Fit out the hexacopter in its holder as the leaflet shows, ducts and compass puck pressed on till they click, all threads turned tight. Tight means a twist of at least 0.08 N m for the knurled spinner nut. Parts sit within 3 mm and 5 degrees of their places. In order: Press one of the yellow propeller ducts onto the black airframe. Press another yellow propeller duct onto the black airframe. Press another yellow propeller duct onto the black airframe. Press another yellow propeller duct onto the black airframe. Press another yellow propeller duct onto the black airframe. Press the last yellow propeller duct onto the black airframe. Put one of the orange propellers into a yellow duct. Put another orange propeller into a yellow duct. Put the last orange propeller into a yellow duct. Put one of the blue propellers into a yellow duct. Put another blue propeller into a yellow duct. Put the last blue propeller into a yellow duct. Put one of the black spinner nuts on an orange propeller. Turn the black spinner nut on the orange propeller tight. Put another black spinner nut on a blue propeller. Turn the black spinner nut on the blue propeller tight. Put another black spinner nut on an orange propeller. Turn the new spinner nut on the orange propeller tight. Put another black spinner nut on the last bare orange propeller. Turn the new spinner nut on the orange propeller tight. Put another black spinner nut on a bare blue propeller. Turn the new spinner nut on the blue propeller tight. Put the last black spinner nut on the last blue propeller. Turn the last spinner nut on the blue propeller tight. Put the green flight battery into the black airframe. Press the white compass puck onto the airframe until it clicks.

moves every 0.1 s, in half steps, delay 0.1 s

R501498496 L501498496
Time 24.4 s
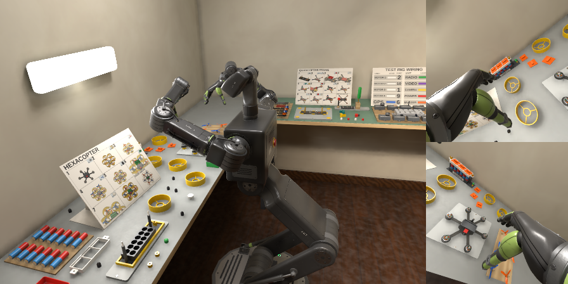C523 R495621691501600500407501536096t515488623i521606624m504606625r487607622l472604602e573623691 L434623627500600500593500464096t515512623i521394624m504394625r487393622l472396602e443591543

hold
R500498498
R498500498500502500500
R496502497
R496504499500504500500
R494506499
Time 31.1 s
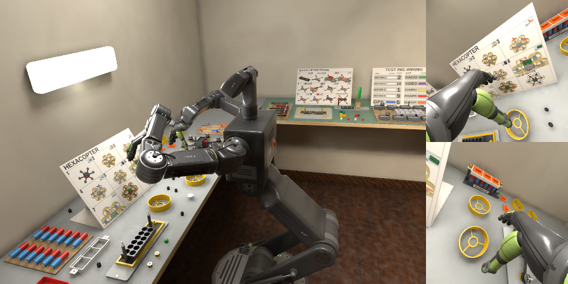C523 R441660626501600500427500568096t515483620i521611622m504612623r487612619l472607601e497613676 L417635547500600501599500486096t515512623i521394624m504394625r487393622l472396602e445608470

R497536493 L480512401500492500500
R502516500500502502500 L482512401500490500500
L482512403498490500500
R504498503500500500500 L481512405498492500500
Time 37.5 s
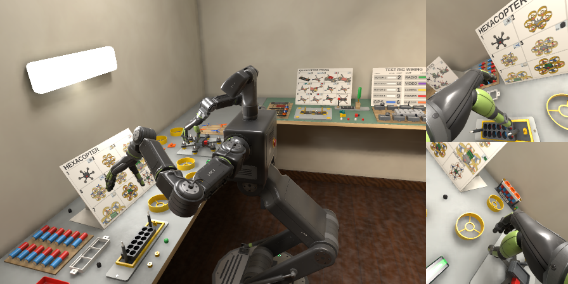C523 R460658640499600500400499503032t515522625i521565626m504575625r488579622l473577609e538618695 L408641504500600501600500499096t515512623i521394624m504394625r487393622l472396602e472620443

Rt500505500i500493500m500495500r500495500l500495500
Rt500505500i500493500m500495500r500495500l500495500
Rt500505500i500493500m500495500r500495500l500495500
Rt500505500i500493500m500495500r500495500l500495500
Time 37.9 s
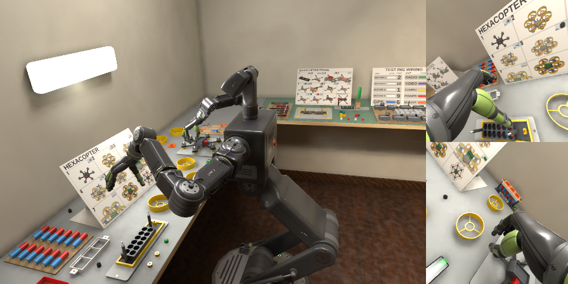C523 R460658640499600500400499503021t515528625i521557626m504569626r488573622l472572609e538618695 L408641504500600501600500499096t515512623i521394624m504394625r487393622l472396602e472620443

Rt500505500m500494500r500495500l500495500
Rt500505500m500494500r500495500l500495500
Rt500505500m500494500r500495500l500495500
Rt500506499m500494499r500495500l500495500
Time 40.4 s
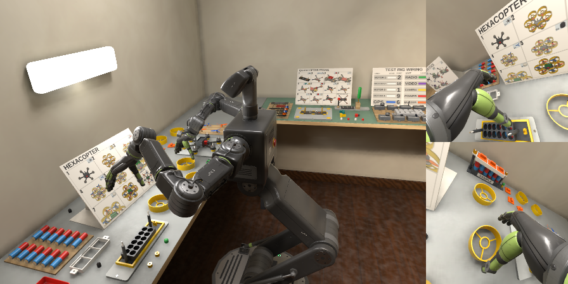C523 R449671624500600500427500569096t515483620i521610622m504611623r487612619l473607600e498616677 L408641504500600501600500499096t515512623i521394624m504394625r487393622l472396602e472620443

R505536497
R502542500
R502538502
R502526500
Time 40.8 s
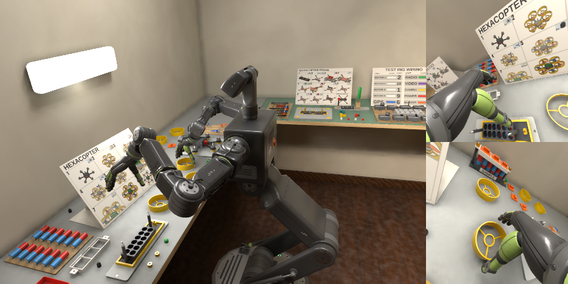C523 R450679624500600500427500569096t515483620i521610622m504611623r487612619l473607600e497620677 L408641504500600501600500499096t515512623i521394624m504394625r487393622l472396602e472620443

R504512501
R502502500
hold
hold
Rt500503502i500495502m500495502r500496502l500494504
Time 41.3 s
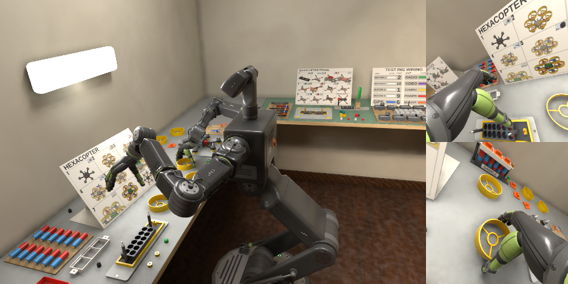C523 R450683624500600500427500569096t515483620i521610622m504611623r487612619l473607600e497623677 L408641504500600501600500499096t515512623i521394624m504394625r487393622l472396602e472620443

Rt500504503i500495503
Rt500504502m500496502r500496502
Rt500505502i500497502m500496501r500497502l500496502
Rt500505502i500496502r500497501l500496502
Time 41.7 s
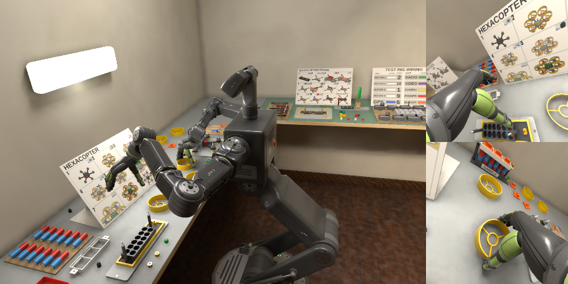C523 R450683624500600500427500569096t515487623i521606624m504606625r488607621l473601604e497623677 L408641504500600501600500499096t515512623i521394624m504394625r487393622l472396602e472620443

Ri499500500m500494500r500494500
Rt500499500i500501500m500495500r500495500
Rm500495500r500495500l500498501
Rt500506501i500497501m500499500l500501500
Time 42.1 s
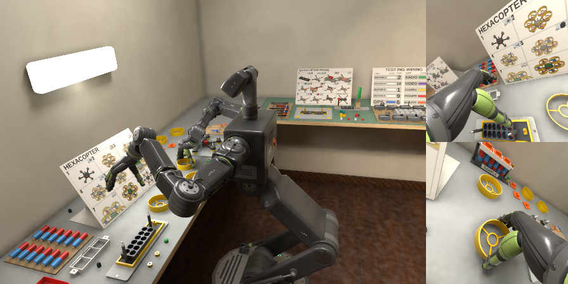C523 R450683624500600500427500569096t515486622i521606624m504600625r488601621l472597606e497623677 L408641504500600501600500499096t515512623i521394624m504394625r487393622l472396602e472620443

Rt500520504i500492502m500498500
Rt501531505i499488503m500495501
Rt501530505i499487503m500493501
Rt501526504m500492501
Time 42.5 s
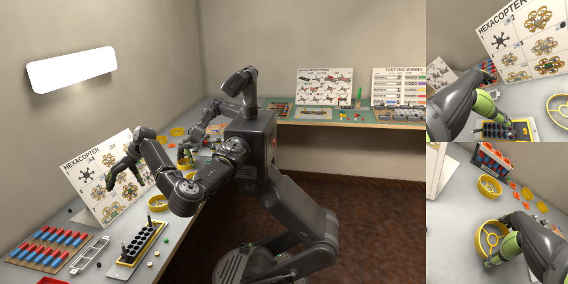C523 R450682624500600500427500569096t515491624i521605625m504601625r488599621l473597606e497623677 L408641504500600501600500499096t515512623i521394624m504394625r487393622l472396602e472620443

Rt501526503i499486503
Rt501528503i499485503m500492500
hold
R504502501
R504498501
R504478501e499482496
R504456503500498498500e502468498
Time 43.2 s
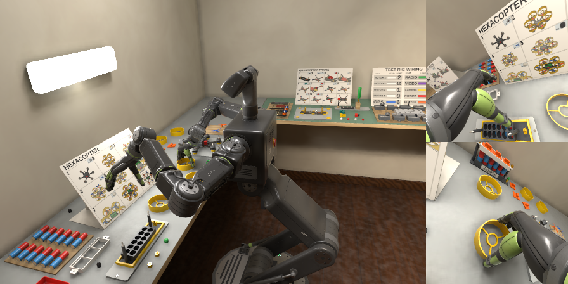C523 R450682624500600500427500569096t515491624i521604625m503600626r488599621l473597606e497621677 L408641504500600501600500499096t515512623i521394624m504394625r487393622l472396602e472621443

R506440503500486500500
R509438508500474500500
R514444513500468500500
R519448518500466500500
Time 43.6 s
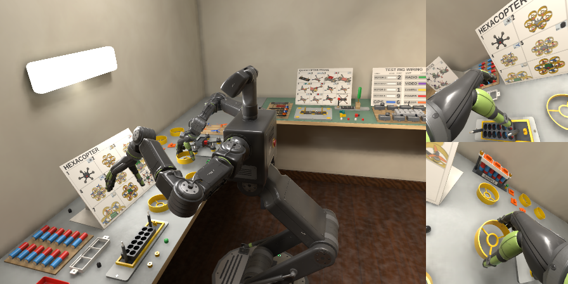C523 R450671625500600500421500561096t515491624i521604625m503600626r488599621l473597606e501616679 L408641504500600501600500499096t515512623i521394624m504394625r487393622l472396602e472620443

R526456525500464500500
R533462531500462502500
R536472535500464502500
R540478538500464500500
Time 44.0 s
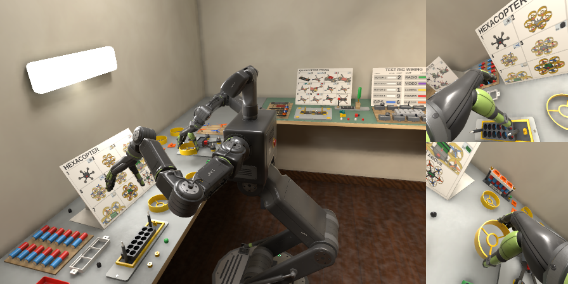C523 R455661630500600500407499537096t515491624i521604625m503600626r488599621l473597606e516613688 L408641504500600501600500499096t515512623i521394624m504394625r487393622l472396602e472620443

R540486538498464500500
R541492540498464500500
R541496540500464500500
R541498540500464500500
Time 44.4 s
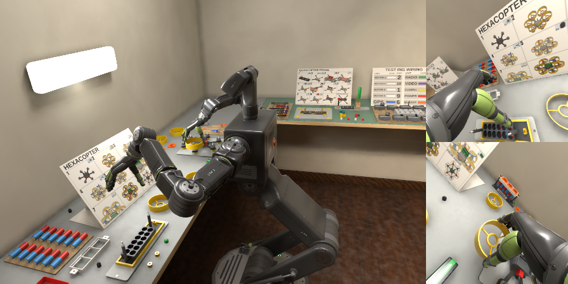C523 R465658639499600500400499507096t515491624i521604625m503600626r488599621l473597606e544617695 L408641504500600501600500499096t515512623i521394624m504394625r487393622l472396602e472620443

R541498540500464500500
R539498540500464502500
R539498540500462502500
R539500542500462500500
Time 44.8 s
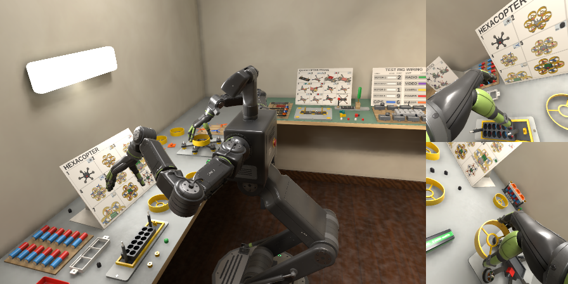C523 R473658647499600499402498483096t515491624i521604625m503600626r488599621l473597606e560620694 L408640504500600501600500499096t515512623i521394624m504394625r487393622l472396602e472620443

R539500542500464500500
R539500542502464500500
R539506540502464500500
R536512537500464500500m502492500
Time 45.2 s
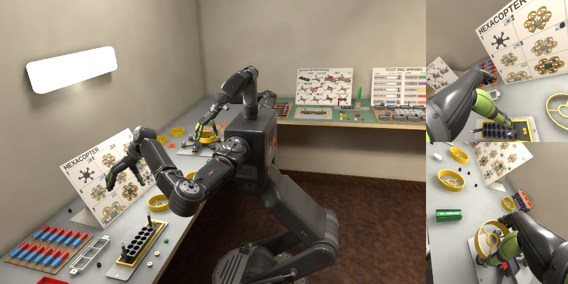C523 R482658656498600499410498456096t515491624i521604625m503600626r488599621l473597606e574623691 L408640504500600501600500499096t515512623i521394624m504394625r487393622l472396602e472620443

R527522529500472500500
R515528517500480500500
R507520507
hold
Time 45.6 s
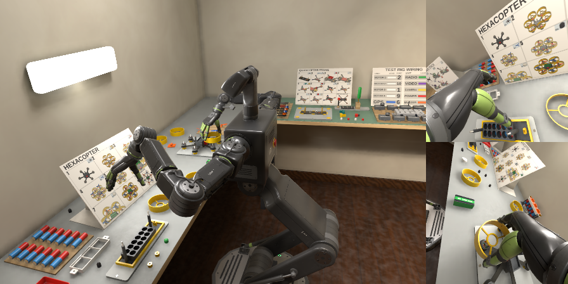C523 R488663663498600498422497437096t515491624i521604625m504600626r488599621l473597606e579624689 L408640504500600501600500499096t515512623i521394624m504394625r487393622l472396602e472620443

R500500500502500498500
hold
hold
hold
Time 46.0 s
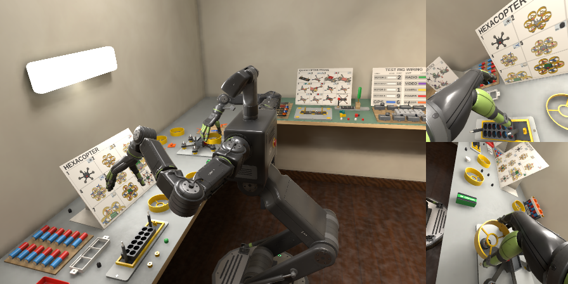C523 R488664663499600499422498437096t515491624i521604625m504600626r488599621l473597606e579624689 L408640504500600501600500499096t515512623i521394624m504394625r487393622l472396602e472620443

hold
hold
R498500500
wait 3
R497510504498500500500
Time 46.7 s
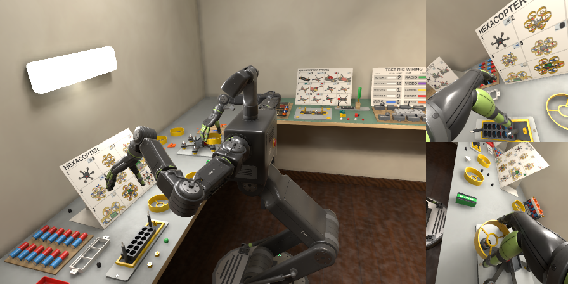C523 R488664663499600499422499437096t515491624i521604625m504600626r488599622l473597606e579624689 L408640504500600501600500499096t515512623i521394624m504394625r487393622l472396602e472620443

R495522507496500499500t502528503i498485503
R495528507496500497500
R497526504496500497500
R500522500
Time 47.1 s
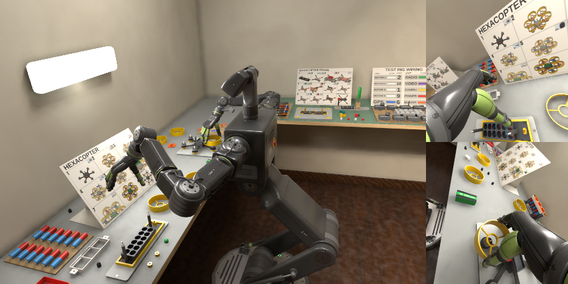C523 R487668664500600497422498437096t515491624i521604625m504600625r488599621l473597606e578624690 L408640504500600501600500499096t515512623i521394624m504394625r487393622l472396602e472620443

R500518500
R500516500
R500514500
R500508500
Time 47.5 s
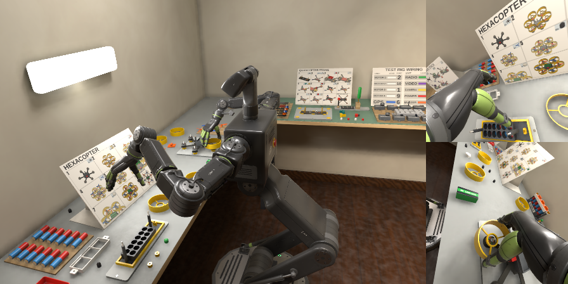C523 R487673664500600496422498437096t515491624i521604625m504599625r488599621l473597606e578624690 L408640504500600501600500499096t515512623i521394624m504394625r487393622l472396602e472620443

hold
hold
R500504500
R500510500
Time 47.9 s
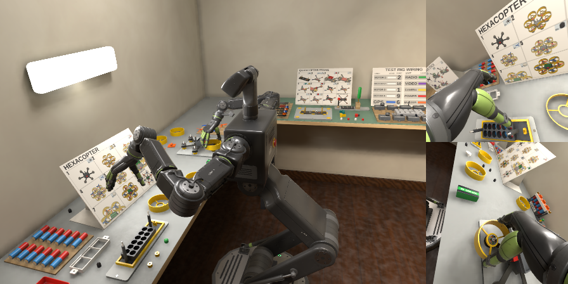C523 R487674664501600496422498437096t515491624i521604625m504599625r488599621l473597606e578624690 L408640504500600501600500499096t515512623i521394624m504394625r487393622l472396602e472620443

R500514500
R500514500
R500514500
R500520500
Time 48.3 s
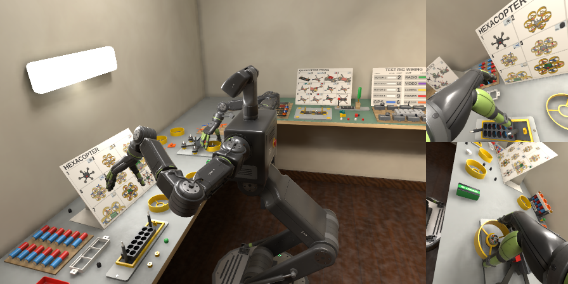C523 R487676664500600496422498437096t515491624i521603625m504599625r488599621l473597606e578624690 L408640504500600501600500499096t515512623i521394624m504394625r487393622l472396602e472620443

R500524500
R502530502t500530504i500487503m500494500
hold
hold
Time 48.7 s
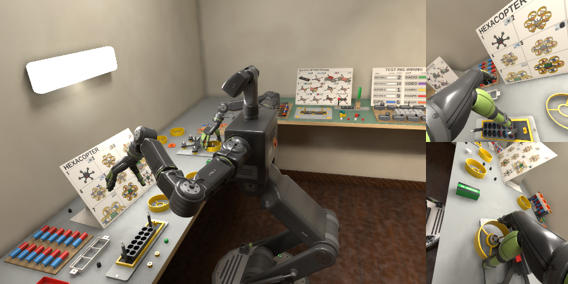C523 R487677664499600496422497437096t515489623i521603625m504598625r488599622l473597606e578624690 L409640504500600501600500499096t515512623i521394624m504394625r487393622l472396602e472620443

R502514502
R502502502t500523504i499490502m500496500
R502500500t500507502i500497501m500498500l500501500
Rt500498499i500501500m500501500r500501500
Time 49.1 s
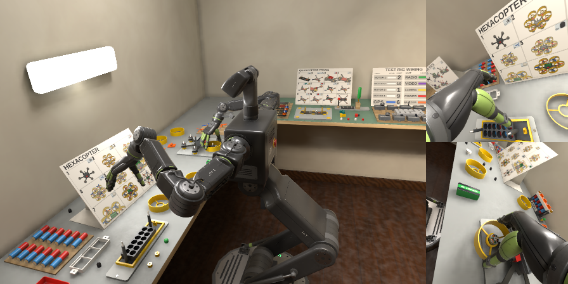C523 R487677664500600496422498437096t515490623i521603625m504599625r488599622l473597606e578624690 L408641504500600501600500499096t515512623i521394624m504394625r487393622l472396602e472620443

Rt500497498i500503499m500503500r500504500l500502499
Rt500496497i500505498m500504500r500505500l500503498
hold
Rt500501500l500502499
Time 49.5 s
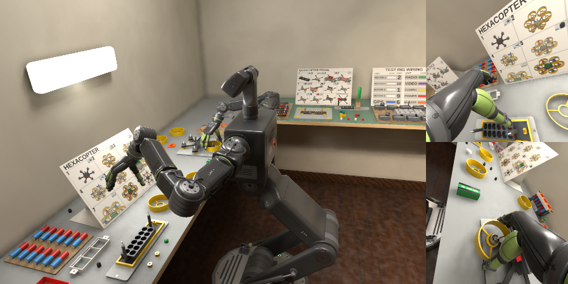C523 R487677664501600496422498437096t515485621i521606624m504603625r488604622l473600604e578624690 L408640504500600501600500499096t515512623i521394624m504394625r487393622l472396602e472620443

Rl500499501
Ri500503498
Rt500501501i501504498l500501500
Ri501504498l500501499
Ri501504497
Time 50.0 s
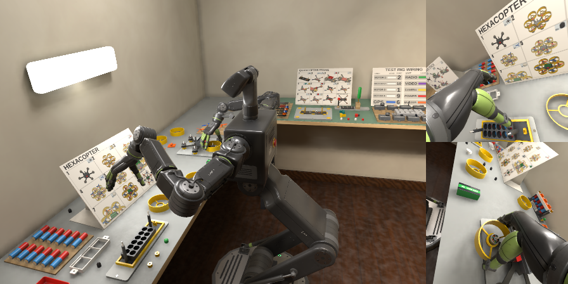C523 R487677664500600496422498437096t515487622i521606624m504603625r488604622l473599605e578624690 L408640504500600501600500499096t515512623i521394624m504394625r487393622l472396602e472620443

Ri500504497
R500496500i500505496
R500476500i501507495
R498452500500502500500t500497498i500504497m500508497r500508497l499510495
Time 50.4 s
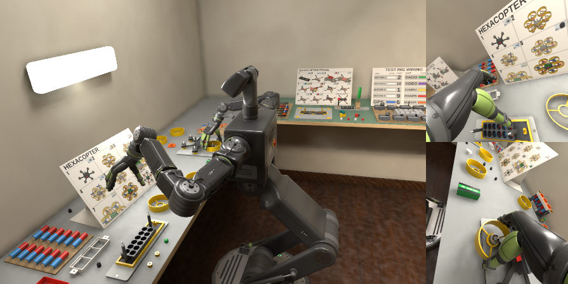C523 R487677664501600496422498437096t515488622i521608623m504603625r488604622l473597606e578624690 L408640504500600501600500499096t515512623i521394624m504394625r487393622l472396602e472620443

R492430499500510500500t500496498i500501500
R485418495500518498500t500496498
R464420487502524498500l500504497
R441430481502530500500l499504497
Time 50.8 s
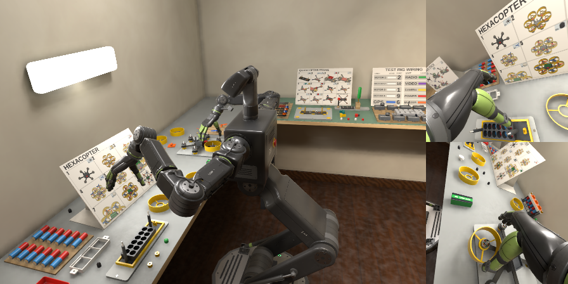C523 R485662663500600496418498443096t515484620i522612621m503611622r488611619l473605602e577624690 L408640504500600501600500499096t515512623i521394624m504394625r487393622l472396602e472620443

R423450477500532500500t500499500l499504497e421480522 Le500502500
R411470473500532498500e407474519
R406486470502532500500l499504497e400468512
R404496470500532500500l499504497e399472506
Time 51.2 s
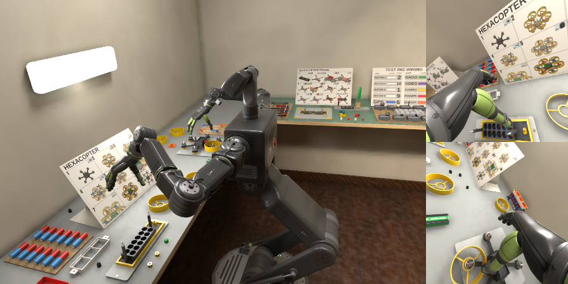C523 R469651658500600497407499464096t515483620i522611621m503611622r488612619l473606601e560619694 L408640504500600501600500499096t515512623i521394624m504394625r487393622l472396602e472621443

R404498470500532500500l499504497
R406502470502532500500l499504497
R408502471502532500500
R406500470502532500500
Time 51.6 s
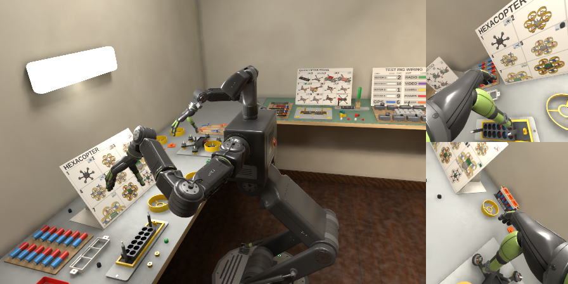C523 R448650652500600498401500487096t515483620i522611621m503611622r488612619l472607601e537613694 L408641504500600501600500499096t515512623i521394624m504394625r487393622l472396602e472621444

R406500472502532502500
R404500470500532502500e400480457
R406504472500532500500e406480450
R407510472502532500500
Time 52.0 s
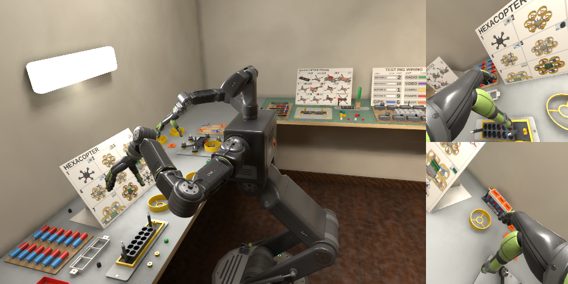C523 R424651644500600499401500515096t515483620i522611621m503611622r488612619l472607600e509608683 L408641504500600501600500499096t515512623i521394624m504394625r487393622l472396602e472621444

R413528474502532500500
R423546477502532500500
R444564485502530502500
R467574492502526502500
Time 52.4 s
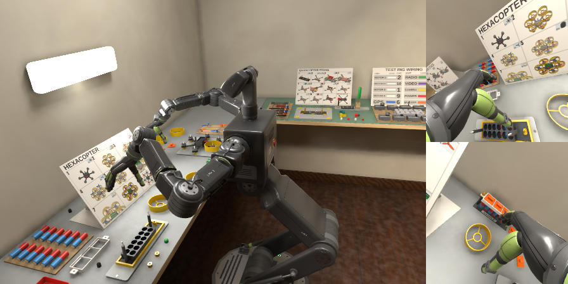C523 R407656638501600500406501535096t515483620i522611621m503611622r488612619l472607600e494609673 L408641504500600501600500499096t515512623i521394624m504394625r487393622l472396602e472621444

R486566497500516500500e475526479
R498546500
R502524500500502502500
hold
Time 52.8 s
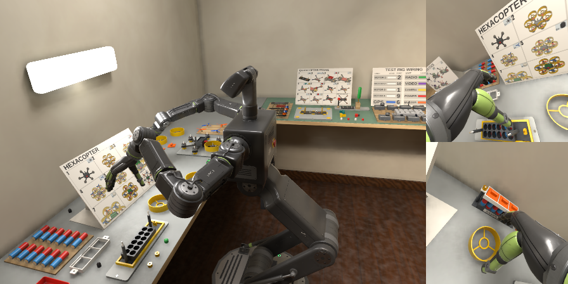C523 R402671637501600500412500547096t515483620i522611621m503611622r488612619l472607600e488615668 L408641504500600501600500499096t515512623i521394624m504394625r487393622l472396602e472621444

R504500501500500500500
R504498501
R504500503
R506510503
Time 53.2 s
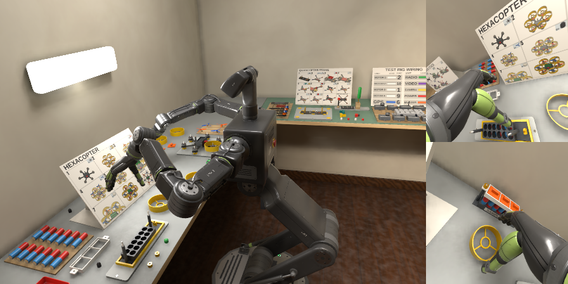C523 R402671637500600500412500547096t515483620i522611621m503611622r488612619l472607600e488615668 L408641504500600501600500499096t515512623i521394624m504394625r487393622l472396602e472621444

R507524503
R508538501
R504542501
R502538502
